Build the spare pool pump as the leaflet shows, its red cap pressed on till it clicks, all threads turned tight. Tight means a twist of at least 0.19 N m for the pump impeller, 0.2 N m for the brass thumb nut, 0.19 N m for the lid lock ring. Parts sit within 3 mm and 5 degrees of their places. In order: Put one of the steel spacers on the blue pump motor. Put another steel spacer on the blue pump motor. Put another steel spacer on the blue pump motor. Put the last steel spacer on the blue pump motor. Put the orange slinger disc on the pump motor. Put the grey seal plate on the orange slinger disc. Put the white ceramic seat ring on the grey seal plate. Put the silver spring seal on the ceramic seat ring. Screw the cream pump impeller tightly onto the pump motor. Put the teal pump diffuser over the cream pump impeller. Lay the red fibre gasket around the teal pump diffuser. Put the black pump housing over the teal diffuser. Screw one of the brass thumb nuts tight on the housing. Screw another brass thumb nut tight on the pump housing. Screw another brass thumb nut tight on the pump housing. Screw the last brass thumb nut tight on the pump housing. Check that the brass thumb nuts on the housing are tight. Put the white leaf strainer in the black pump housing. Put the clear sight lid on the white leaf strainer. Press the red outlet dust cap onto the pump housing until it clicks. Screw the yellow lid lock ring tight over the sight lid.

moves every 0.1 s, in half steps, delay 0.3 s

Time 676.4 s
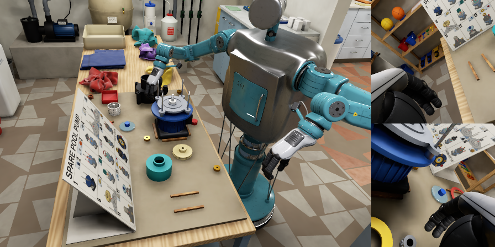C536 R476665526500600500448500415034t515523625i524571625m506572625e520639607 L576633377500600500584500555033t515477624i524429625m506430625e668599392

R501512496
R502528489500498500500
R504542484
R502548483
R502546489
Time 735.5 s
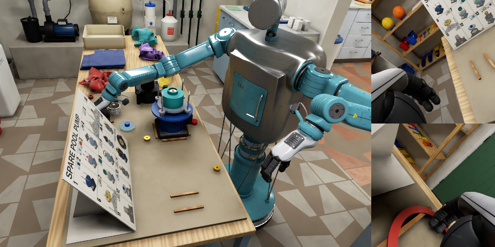C536 R419679476497600498412496452058t515510624i521583625m504583626e493632540 L575633376500600500584500555047t515484625i524422626m507422625e668599392

R497482497501500499500
R496484496501500496500t500498500i500503500m500503500
R496490496t500492500i500508500m500508500
R499496499t500487500i500513500m500513500
Rt500484500i500513501m500516500
Rt500483497i500517497m500517498
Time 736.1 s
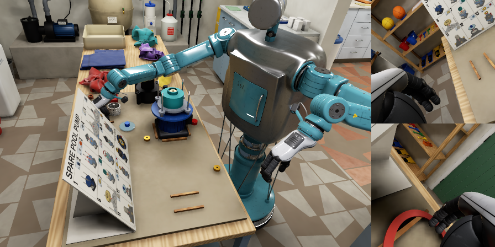C536 R419676475498600499412498452059t515510624i521584625m504584626e492630539 L575633376500600500584500555047t515484625i524422626m507422625e668599392

Rt500482494i500516494m500517495
Rt500484492i500516491m500517491
Rt500487492i500516490m500513492
Rt499492495i500510493m500509495
Rt498495497i500505496
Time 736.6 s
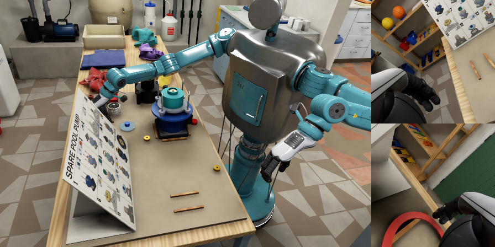C536 R419675475498600499412498452096t515483621i521607624m504610623e492629539 L575633376500600500584500555047t515484625i524422626m507422625e668599392

hold
Rt501499498
hold
Rt502500500
hold
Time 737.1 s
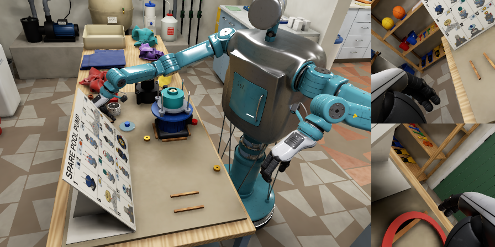C536 R419675475498600499412498452096t513472614i521620615m504622616e492629539 L575633376500600500584500555047t515484625i524422626m507422625e668599392

R500502500
R500512500501500499500
R500522500
R500526500
R501526501
R500516500
hold
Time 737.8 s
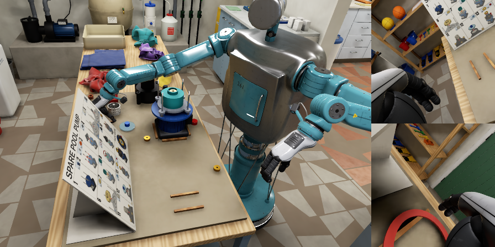C536 R419678475499600499412499452096t515472614i521621615m504622616e493630537 L575633376500600500584500555047t515484625i524422626m507422625e668599392

hold
Rt500503502i500498502m501496502
Rt500506504i500495504m501494504
Rt500505503i500495504m500494504
Ri500493504m500495503
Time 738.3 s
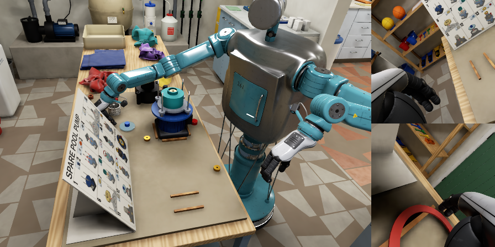C536 R419681475499600500412499452096t515473615i521620615m504621617e493631537 L575633376500600500584500555047t515484625i524422626m507422625e668599392

Rt500502500i500493504m500495503
Rt500502500i500494503m500495503
Rt500503501i500495503m500494503
Rt500500501i500499500m500493503
Rt500498499m500493503
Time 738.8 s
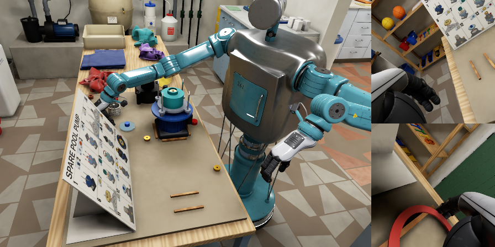C536 R419681475499600499412499452096t515479618i521612621m504615621e493631537 L575633376500600500584500555047t515484625i524422626m507422625e668599392

Rm500493503
Rm500492502
Ri500501500m500492502
Rt500499500i500502499m500491501
hold
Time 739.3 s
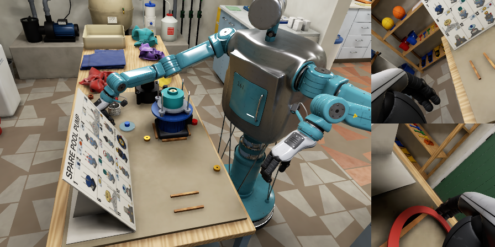C536 R418680475498600499412498452096t515477617i521610621m504612624e493631537 L576633376500600500584500555047t515484625i524422626m507422625e668599392

Rm500493502
hold
Ri500501500
Rm500494501
Rm500493501
hold
Rm500494501
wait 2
Rt500501500i500498501m500499500
Rt500505502i500495502m500497501
Rt500508503i500493502m500496501
hold
Rm500494501
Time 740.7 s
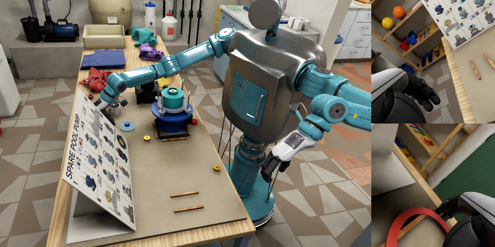C536 R418680475498600499412498452096t515477617i521611621m504610624e493631537 L576633376500600500584500555047t515484625i524422626m507422625e668599392

R501506501t499503501i500496502m500495501
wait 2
R501504501
R501502501
R501500501m500493502
R500496500
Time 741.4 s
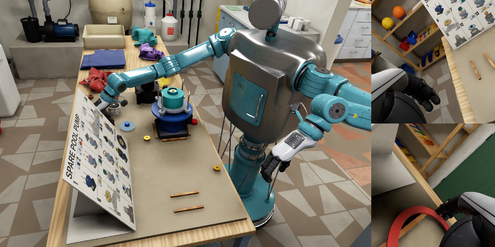C536 R419680475498600499412498452096t515480619i521610622m504610624e493631537 L575633376500600500584500555047t515484625i524422626m507422625e668599392

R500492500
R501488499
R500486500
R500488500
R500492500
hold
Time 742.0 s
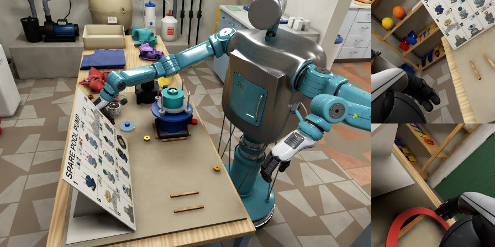C536 R419678475499600499412499452096t516480618i521609622m504609624e493630538 L575633376500600500584500555047t515484625i524422626m507422625e668599392

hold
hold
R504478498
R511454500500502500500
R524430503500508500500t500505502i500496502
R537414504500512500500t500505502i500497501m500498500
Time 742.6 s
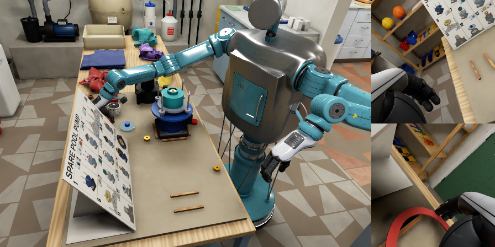C536 R419677475499600500412499452096t516480618i521609622m504609624e492630538 L575633376500600500584500555047t515484625i524422626m507422625e668599392

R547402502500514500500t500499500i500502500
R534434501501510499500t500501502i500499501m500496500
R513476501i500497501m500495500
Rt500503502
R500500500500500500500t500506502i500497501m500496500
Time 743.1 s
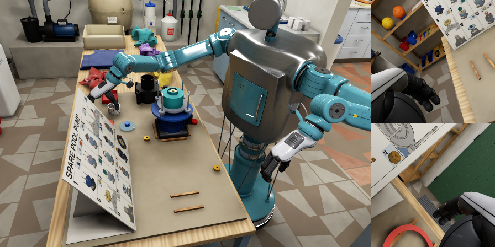C536 R427655475498600499408498460096t515485620i521606624m504603625e490628544 L575633376500600500584500555047t515484625i524422626m507422625e668599392

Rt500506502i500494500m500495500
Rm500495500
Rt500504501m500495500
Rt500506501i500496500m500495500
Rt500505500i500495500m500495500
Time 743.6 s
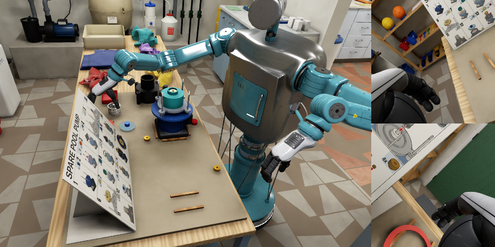C536 R428654476499600500408499461089t515491624i521596626m504594625e490627544 L575633376500600500584500555047t515484625i524422626m507422625e668599392

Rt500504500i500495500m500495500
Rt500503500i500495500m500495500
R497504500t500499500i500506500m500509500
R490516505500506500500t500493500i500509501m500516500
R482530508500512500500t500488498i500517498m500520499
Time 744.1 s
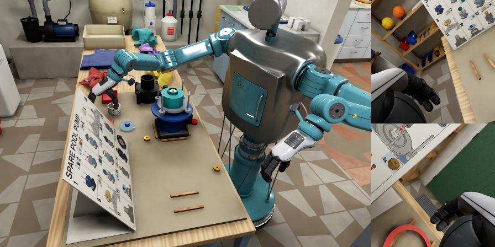C536 R428654476499600500408499461076t515497625i521591625m504587625e490627544 L575633376500600500584500555047t515484625i524422626m507422625e668599392

R474542511500516500500t500484494i500517494m500518495
R469548513500518500500t500485493i500517491m500515493
R472544510500516500500t501487492i500514491m500513492
R479532508499512501500t501491494i500512492m500509494
R489516506t500495497i501508494
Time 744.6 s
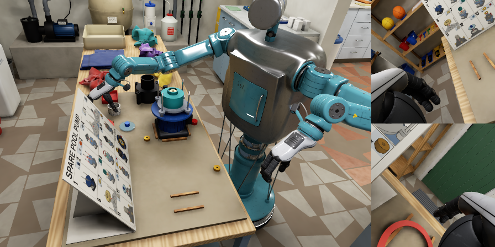C536 R423662478499600500405499470096t515483621i521609623m504610623e491628542 L575633376500600500584500555047t515484625i524422626m507422625e668599392

R497506503500502500500i500502498
Rt499500499
hold
R500502497
R501516496
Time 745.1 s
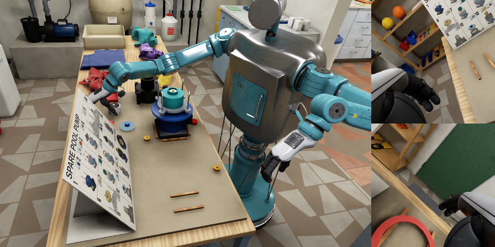C536 R420667479499600500403499477096t516472615i521622615m504621616e492629540 L575633376500600500584500555047t515484625i524422626m507422625e668599392

R502532491
R504546490
R504550490
R504544493
R501534499
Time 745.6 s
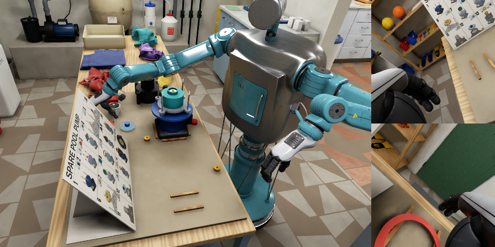C536 R420674478499600500403499477096t515473614i521621615m504621616e493631538 L575633376500600500584500555047t515484625i524422626m507422625e668599392

R500518500
hold
hold
Rt500503502i500496503m500498502
Rt500505503i500493504m500496503
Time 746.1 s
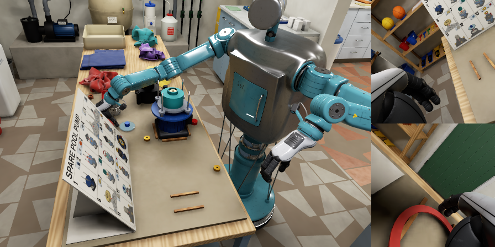C536 R421681477499600500403499477096t515473614i521621615m504621616e494633537 L575633376500600500584500555047t515484625i524422626m507422625e668599392

Ri500493504m500495503
Rt500503502i500494504m500495504
Ri500496503m500496503
Rt500501501i500495503m500496503
Rt500503501i500493503m500495503
Rt500502501i500498501m500494503
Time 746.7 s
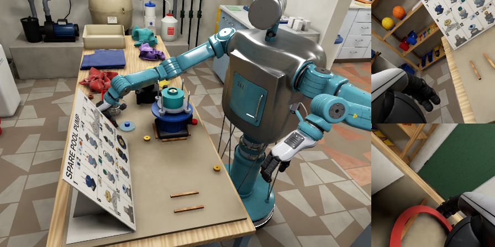C536 R421681477499600500403499477096t515478618i521613620m504616620e494633537 L575633376500600500584500555047t515484625i524422626m507422625e668599392

Rt500499499m500494503
R500502500500500500500m500493503
Rm500492502
Rm500492502
Rm500492501
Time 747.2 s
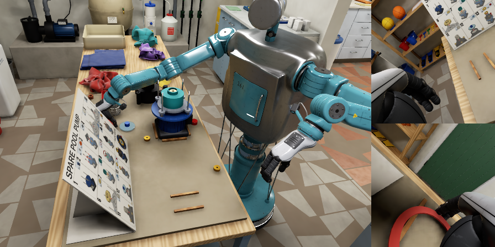C536 R420680477498600500403498477096t515479618i521611622m504613623e494633537 L575633376500600500584500555047t515484625i524422626m507422625e668599392

Rt500503501i500496501m500497500
Rt500506503i500494502m500496501
Rt500507503i500494502m500496501
R501504501m500495501
Rt499504501m500494501
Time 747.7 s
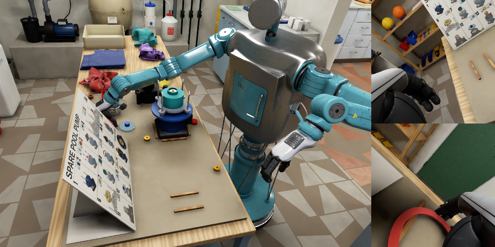C536 R420680477498600499403498476096t515478617i521609622m504610624e494633537 L575633376500600500584500555047t515484625i524422626m507422625e668599392

hold
hold
R504482501
R509456502
R520426502
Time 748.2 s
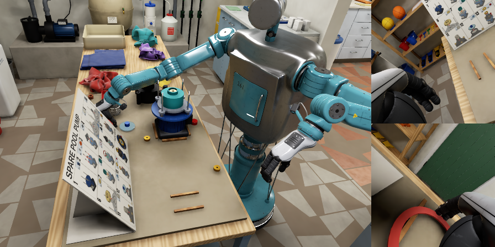C536 R420680477498600499403498476096t515480618i521609622m504610624e494634537 L576633376500600500584500555047t515484625i524422626m507422625e668599392

R534408501
R547392502e484476526
R554384503
R557380503
R558380502
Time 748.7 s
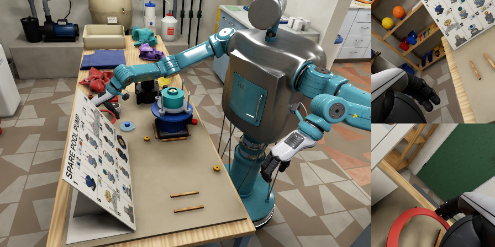C536 R425666477498600499403498477096t515480618i521609622m504610624e493632541 L575633376500600500584500555047t515484625i524422626m507422625e668599392

R560380503
R564384505
R579398502e491456486
R596416502t498503501i500494502m501495501e486446503
R613450504e480424536
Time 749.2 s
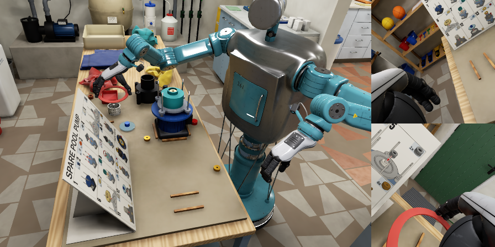C536 R442632478498600499403498477096t515480618i521609622m504610624e488621542 L575633376500600500584500555047t515484625i524422626m507422625e668599392

R626486508e482416552
R632510510e490422540
R629520508e496430519
R616522507e500442503
R599522507e504450490
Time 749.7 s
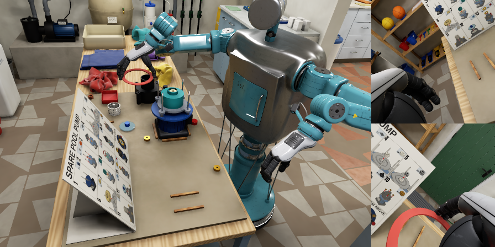C536 R467617479497600499403497476096t515479618i521608623m505609624e485607548 L575633376500600500584500555047t515484625i524422626m507422625e668599392

R577518505e505458486
R552512502t500503501e505470486
R527506500e504480493
Re501492499
hold
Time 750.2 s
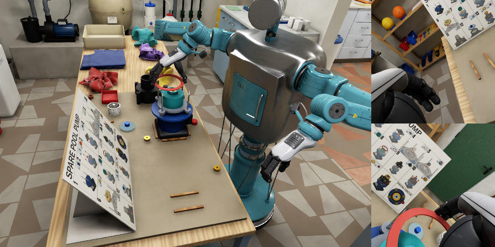C536 R496623481497600499403497477096t514479618i521608623m505609624e485592549 L575633376500600500584500555047t515484625i524422626m507422625e668599392

R500500500
R500502500
R500518500496500499500e500502508
R497538500493500499500e498500523
R496544502491500498500e498502526
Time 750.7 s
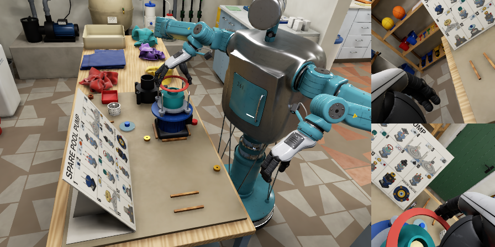C536 R499623481498600500403498477096t515479618i521608623m505609624e485590548 L575633376500600500584500555047t515484625i524422626m507422625e668599392

R497540503491500498500e500498524
R499530501e501494514
R499518501e502490507
R500514500e500496503
R500514500e501494501
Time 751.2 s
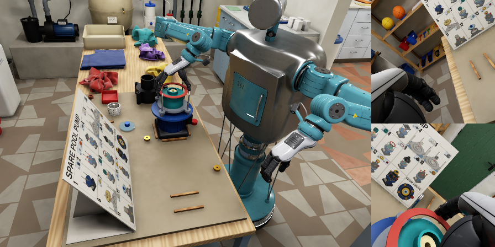C536 R499632481500600494403499477096t515479618i521608623m505609624e485590553 L575633376500600500584500555047t515484625i524422626m507422625e668599392

R500510500
Rt501503501m499495501
hold
hold
R500512500
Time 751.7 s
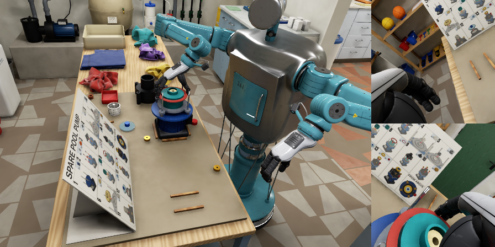C536 R498636481500600493403498477096t515479618i521608623m505609624e485588553 L575633376500600500584500555047t515484625i524422626m507422625e668599392

R500526500
R500530500t498504501m501495501
R500526500
R500516500
hold
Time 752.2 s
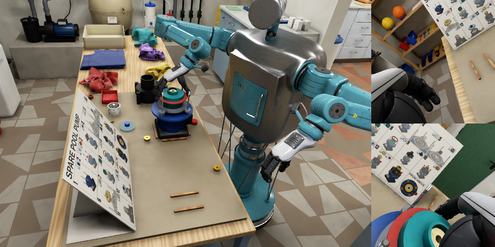C536 R498639481500600493403498477096t517479618i521608623m504609624e485590553 L575633376500600500584500555047t515484625i524422626m507422625e668599392

hold
hold
Rt498502501i500497501m500498501
Rt501500500i500499500m500500501
Rt498499499i500501499m500501499
Rt500498499i500502499m500501498
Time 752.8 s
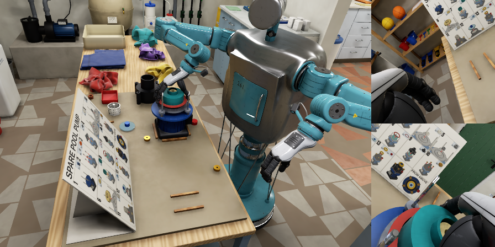C536 R498642481500600493403498477096t516479618i521608623m504609624e485592553 L575633376500600500584500555047t515484625i524422626m507422625e668599392

Rt500498499i500503499m500502498
Rt501497498i500503498m500503498
Rt500494496i500508495m500509494
Rt498495496
Rt497496496
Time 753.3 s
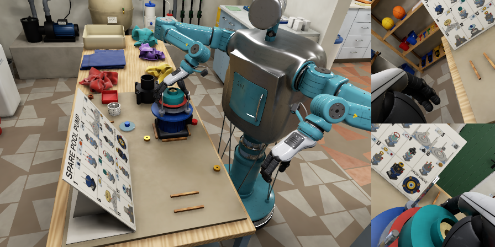C536 R498642481500600493403498477096t516476617i521611622m504611623e485592553 L575633376500600500584500555047t515484625i524422626m507422625e668599392

hold
hold
Rt500502501
hold
Rt500503502
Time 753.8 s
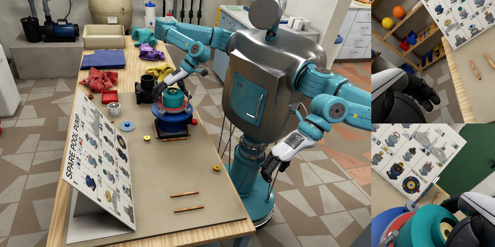C536 R498642481500600493403498477096t514468611i521618617m504620617e485592553 L576633376500600500584500555047t515484625i524422626m507422625e668599392

hold
hold
Rt500503501
hold
Rt500502501
hold
Rt500501500
Rt500499500
Rt499499499
Rt499499500
R500502500t499499499
hold
Rt500499499
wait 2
Rt500499500
hold
Rt500499499
Rt500503502
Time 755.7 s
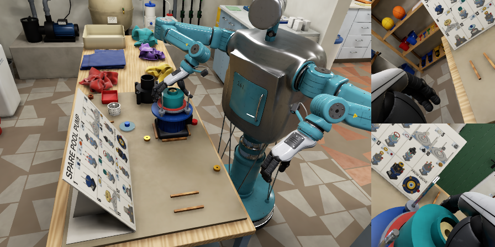C536 R499642481500600493403498477096t515470613i521619617m504620617e485592553 L575633376500600500584500555047t515484625i524422626m507422625e668599392

Rt501505504
Rt501506505
Rt501505504
R500498500
R500480500t500502501
R500460500t499500500
R499438501t500501500
R499426499t500502501e509446508
R500434500e513436507
R500450500t500501501e512456505
R500472500e504482504
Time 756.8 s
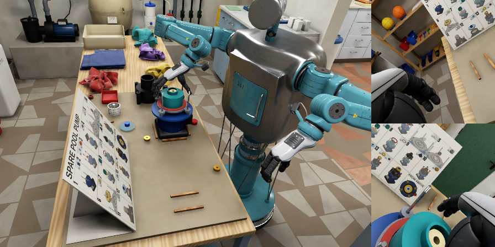C536 R498632481500600493403498477096t515473614i521619617m504620617e486585554 L575633376500600500584500555047t515484625i524422626m507422625e668599392

Re501494501
hold
hold
hold
Rt500501501i500499501m500499501
